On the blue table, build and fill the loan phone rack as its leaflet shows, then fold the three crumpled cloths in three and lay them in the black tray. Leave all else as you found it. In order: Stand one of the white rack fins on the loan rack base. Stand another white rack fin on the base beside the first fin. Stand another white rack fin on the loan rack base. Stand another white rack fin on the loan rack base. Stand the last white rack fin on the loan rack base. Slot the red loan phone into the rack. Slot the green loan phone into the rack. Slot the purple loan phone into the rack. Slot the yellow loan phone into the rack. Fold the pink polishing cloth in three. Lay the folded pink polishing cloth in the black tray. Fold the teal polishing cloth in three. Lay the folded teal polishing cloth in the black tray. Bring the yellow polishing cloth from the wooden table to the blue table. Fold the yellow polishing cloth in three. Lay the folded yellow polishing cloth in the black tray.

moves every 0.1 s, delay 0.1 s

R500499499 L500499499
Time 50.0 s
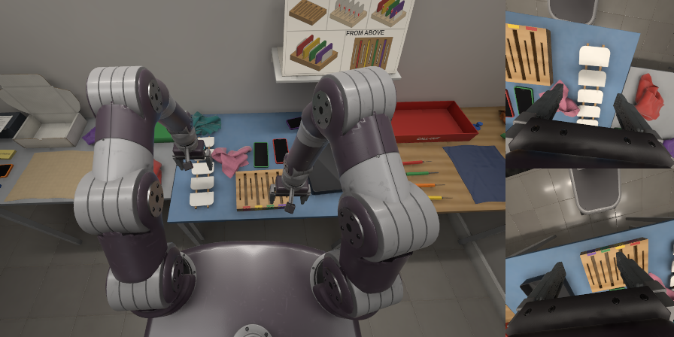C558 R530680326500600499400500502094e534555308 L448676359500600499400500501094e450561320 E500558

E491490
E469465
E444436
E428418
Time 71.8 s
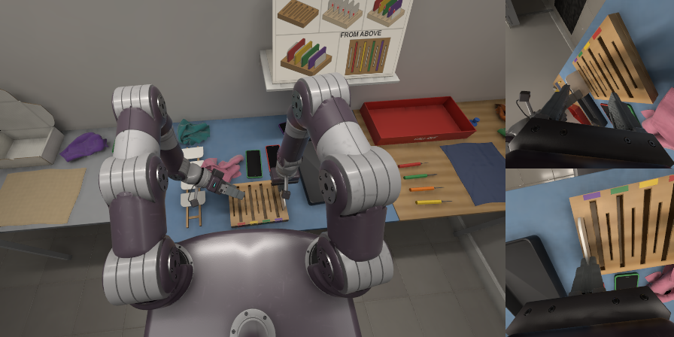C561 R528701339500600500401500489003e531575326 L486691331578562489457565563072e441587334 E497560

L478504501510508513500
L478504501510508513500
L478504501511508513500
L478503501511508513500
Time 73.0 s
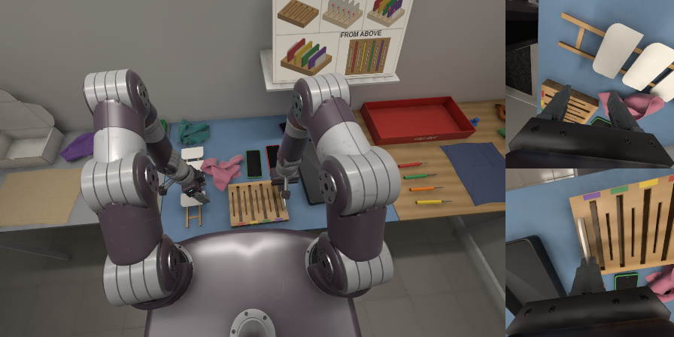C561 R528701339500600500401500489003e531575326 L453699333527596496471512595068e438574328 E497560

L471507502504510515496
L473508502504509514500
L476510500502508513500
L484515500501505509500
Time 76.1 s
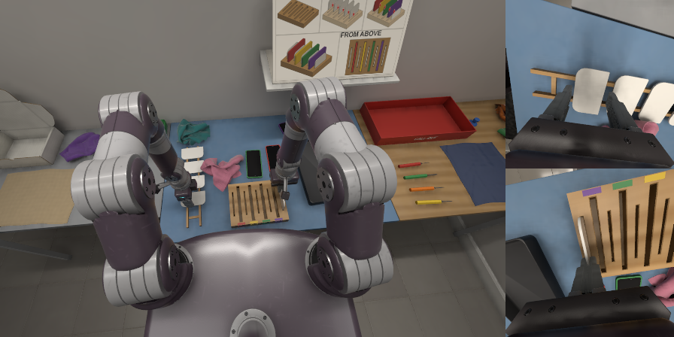C561 R528704339500600500401500489003e531578327 L437711334500600500486500599064e439584325 E497560

R501503499
R501502499
R500502499
R500503499
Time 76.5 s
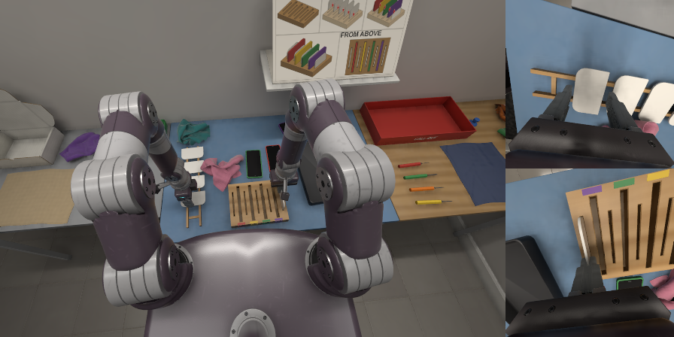C561 R528706339500600500401500489003e531580328 L437711334500600500486500599064e439584325 E497560

R501503499
R501503499
R500499499
hold
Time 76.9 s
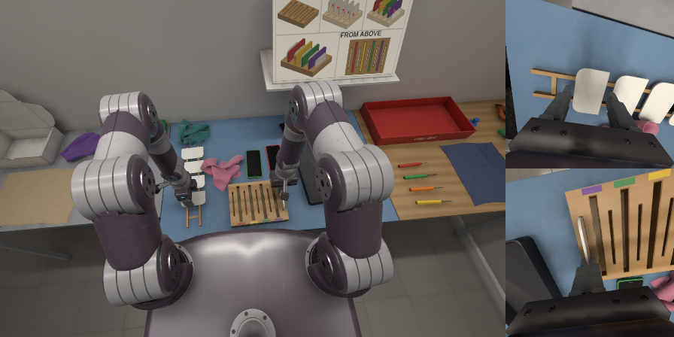C561 R528707340500600499401500489003e531580328 L438711334500600500486500599064e439584326 E497560

hold
hold
hold
hold
R501499499500500500510
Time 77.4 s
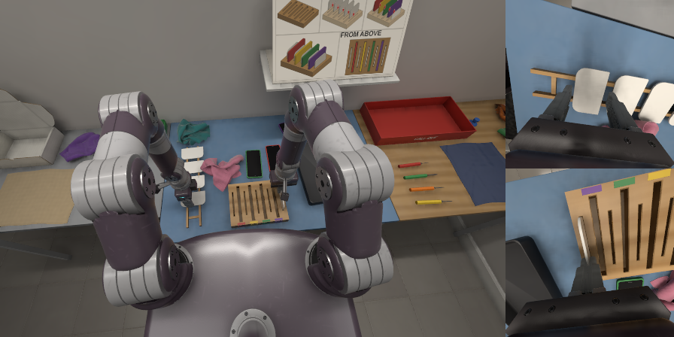C561 R528706339500600500401500489003e530580328 L437711334500600500486500599064e439584325 E497560

R501499499500500500509 L501501499
L501503498
L501504498
L501504498
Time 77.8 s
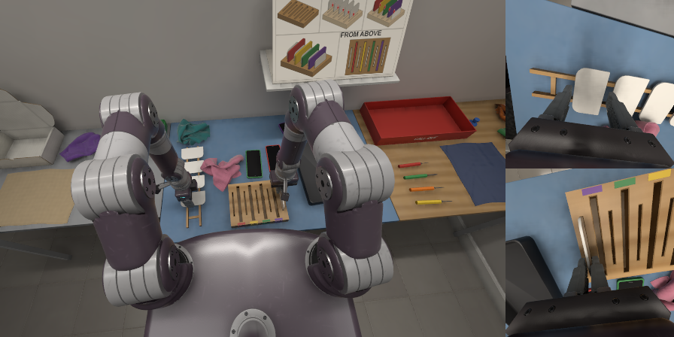C561 R528706339500600500401500489012e530580328 L438712334500600500486500599064e439585325 E497560

L501504499
L500504499
L500505499
L500505499
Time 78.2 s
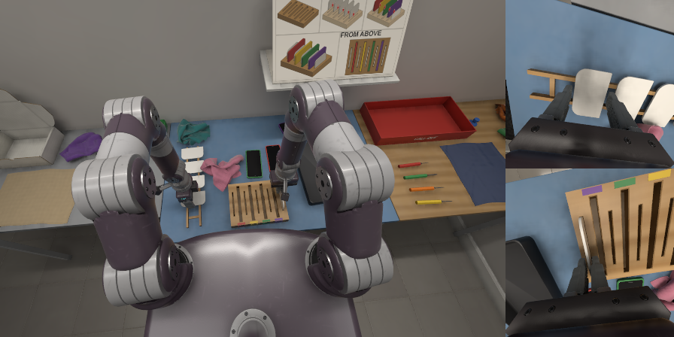C561 R528706339500600500401500489012e530580328 L438714334500600500486500599064e439587325 E497560

L500504499
L500504499
L501504498
L501502499
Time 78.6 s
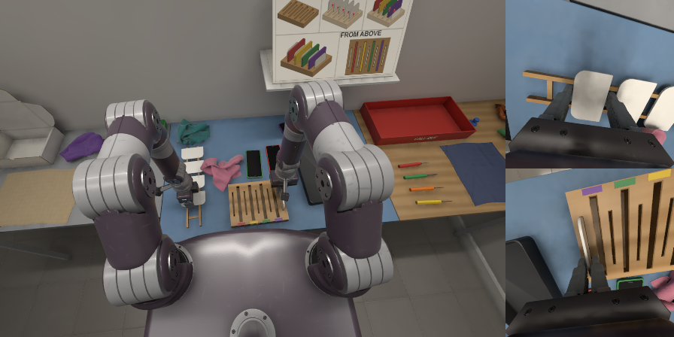C561 R528706339500600500401500489012e530580328 L438717334500600500486500599064e439589325 E497560

hold
L500500499
hold
hold
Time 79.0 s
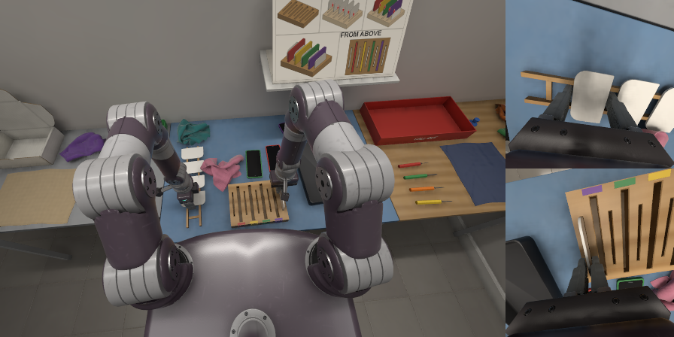C561 R528706339500600500401500489012e530580328 L438718334500600500486500599064e439590325 E497560

L501499499500500500484
hold
hold
L500499499
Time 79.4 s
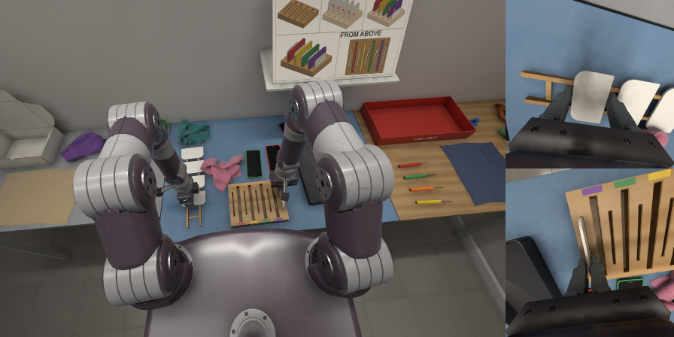C561 R528706339500600500401500489012e530580328 L438718334500600500486500599064e439590325 E497560

hold
hold
hold
hold
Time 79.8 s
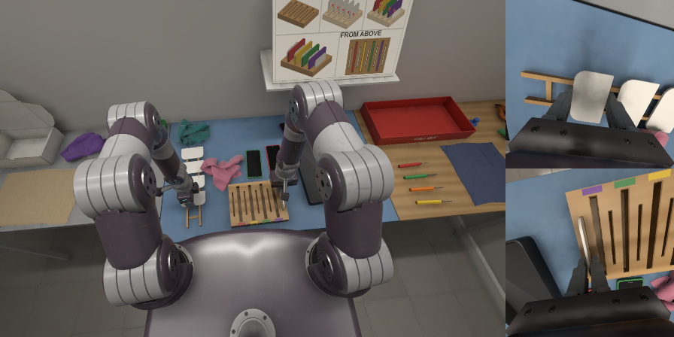C561 R528706339500600500401500489012e530580328 L438718334500600500486500599059e439590325 E497560

hold
hold
R500496500 L500495499
R500492500 L501489498
R501485499 L503483498500499499500
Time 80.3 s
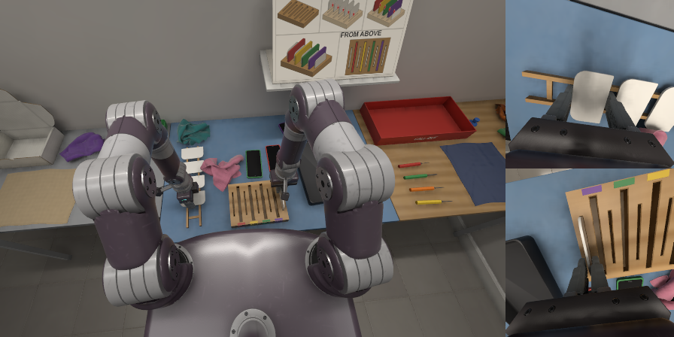C561 R528705339500600500401500489012e530580328 L438716334500600500486500599059e439590325 E497560

R501480498 L506480498500498497500
R499478498 L513482497498495493500
R496477499500500500503 L520487497497492489500
R493477499 L523490496497491486500
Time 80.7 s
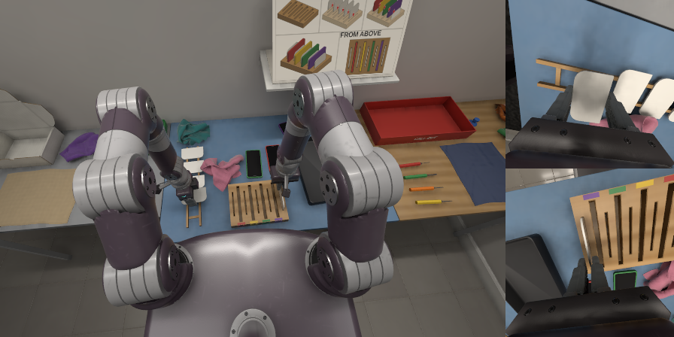C561 R528697339500600500401500489012e531573325 L442708334507600498481503598059e439582326 E497560

R490476498 L524490496497490485500
R489475497500500500500 L525490496497490485500
R489475497500500500503 L526490496497490485500
R489476498 L525489497498490485500
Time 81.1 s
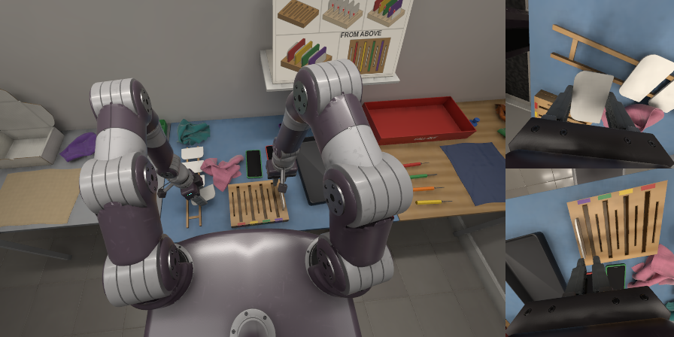C561 R523686339500600500401500489018e529564319 L452704333528596496468513594059e437579329 E497560

R489476497 L525490498497490485500
R489476498 L524491498496491485500
R490477497 L523491497494491486500
R492482498 L522492496492491487500
